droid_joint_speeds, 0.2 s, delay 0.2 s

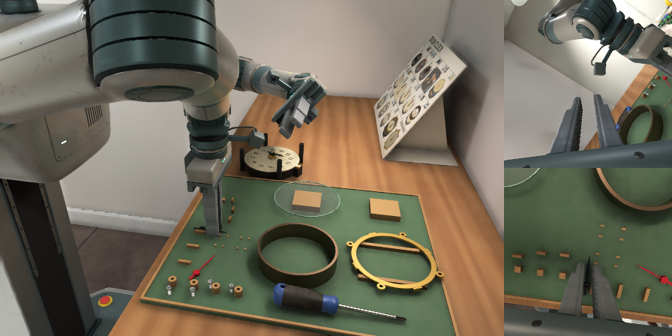R joints 111 17 -119 130 -88 60 -73, 414 -47 21, 0 0 -100, 1 -100 0, 12. L joints 55 51 -61 111 -27 37 -129, 547 51 207, 0 -100 4, -65 -3 -76, 20. Torso joints 618. Base. Camera 626 -665 508, -19 86 -48, 98 21 0

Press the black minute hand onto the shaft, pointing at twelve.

[0.00, -0.01, 0.01, -0.01, 0.02, 0.01, -0.01, 1.00, 0.00, 0.00, 0.00, 0.00, 0.00, 0.00, 0.00, 0.85, 0.000, 0.000, 0.000, 0.00]
